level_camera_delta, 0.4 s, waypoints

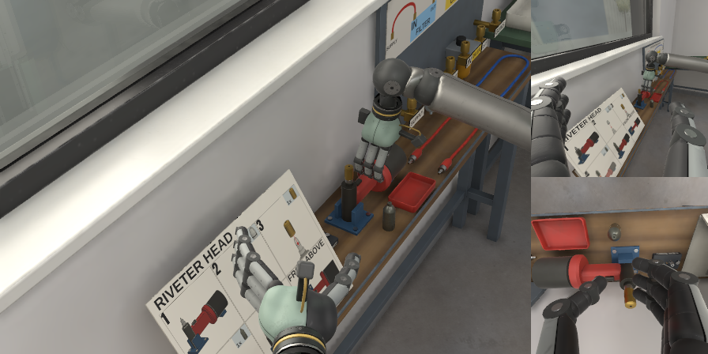R 174 950 1204, -10 99 6, -56 0 -83, 32, tips 0 -26 145, 23 25 147, 0 24 147, -23 24 146. L -9 643 634, 1 7 100, 98 21 -2, 126, tips 0 76 145, 23 -74 147, 0 -74 147, -23 -74 147. Base. Camera 1127, -5 62 78, 100 8 0

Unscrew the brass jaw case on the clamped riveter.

R458489518494528494499t500500500i500500500m500500500r500500500 L499500500500500500500 B500500500
